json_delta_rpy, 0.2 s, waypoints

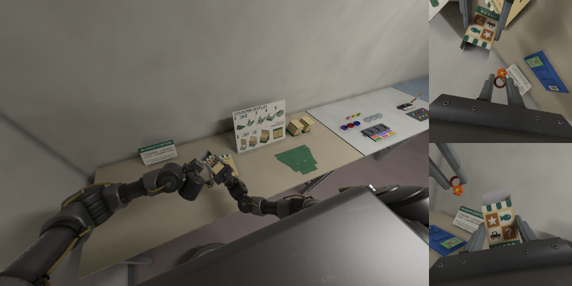R 542 -160 984, 89 38 25, 23 -84 48, 60. L 515 -48 1045, 80 -11 -59, -30 78 -55, 26. Base. Camera 123 -26 1635, 62 -22 -75, -34 -94 0

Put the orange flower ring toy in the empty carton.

{"right": {"position": {"x": 0.1, "y": -0.5, "z": -0.1}, "grip": 0.52}, "left": {"position": {"x": 11.9, "y": -43.7, "z": 18.8}, "rotation": {"roll": 4.9, "pitch": -1.1, "yaw": -4.0}, "grip": 0.22}}
